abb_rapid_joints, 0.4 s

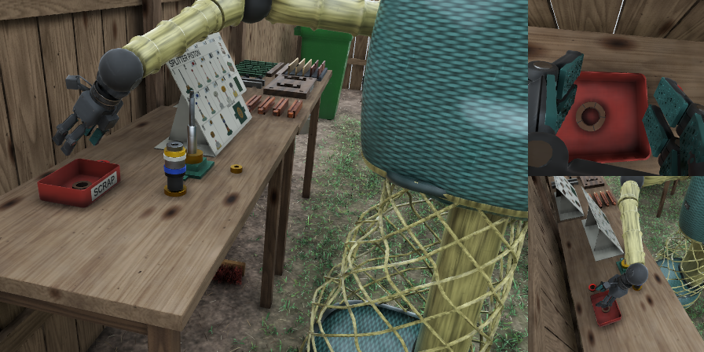R joints 97 -21 72 69 -117 -77 100, 748 447 923, 63 -3 -77, -5 -100 0, 70. Torso joints 631. Base. Camera -53 1209 1304, 36 -84 -40, -91 -42 6
MoveAbsJ [97.3,-20.6,72.3,69.5,-116.7,-77.5,100.4], vmax, fine, tool0;
g_MoveTo 70.5;
Set_torso [630.8];
Set_base [0.0,0.0,0.0];

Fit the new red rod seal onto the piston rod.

MoveAbsJ [94.9,-20.2,73.3,63.6,-111.4,-87.7,111.6], vmax, fine, tool0;
Set_base [0.1,0.0,0.0];
